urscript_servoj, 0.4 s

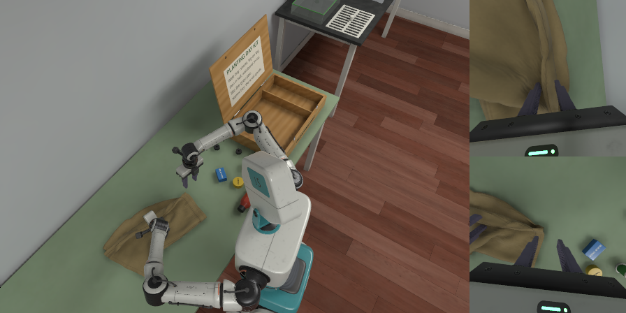R joints 108 41 -112 95 -81 75 73, 516 -209 127, 10 2 -99, -36 -93 -6, 49. L joints 88 22 -109 85 -118 44 141, 617 29 37, 50 -26 -83, 73 -39 56, 37. Torso joints 343. Base. Camera -30 551 1621, 22 -54 -81, -92 -38 0
servoj([1.8816, 0.7153, -1.9501, 1.6633, -1.4200, 1.3022, 1.2666]) # right
rq_move(157) # right
servoj([1.5444, 0.3848, -1.9103, 1.4870, -2.0542, 0.7734, 2.4633]) # left
rq_move(181) # left
set_torso([0.343])
set_base([0.000, 0.000, 0.0000])

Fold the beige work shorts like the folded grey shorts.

servoj([1.8813, 0.7137, -1.9508, 1.6616, -1.4227, 1.3003, 1.2748]) # right
servoj([1.5439, 0.3799, -1.9080, 1.4780, -2.0498, 0.7724, 2.4571]) # left
rq_move(187) # left
set_base([0.000, 0.000, 0.0002])
